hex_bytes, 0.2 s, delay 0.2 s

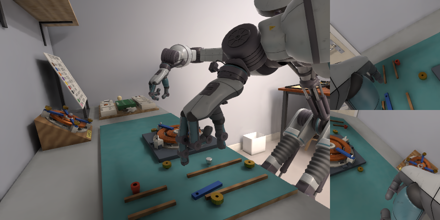R -43 190 983, 1 100 0, -77 0 -64, 11, tips 24 36 133, 26 81 135, 9 54 93. L 74 208 404, 0 100 1, 86 0 51, 64, tips 21 0 153, 21 -115 154, 9 -55 93. Base. Camera 313, -2 25 97, 100 9 0

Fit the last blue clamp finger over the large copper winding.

800800800800800800E908008008008008008008008008007757DA80780080080075B800800800800800800800800800800800800
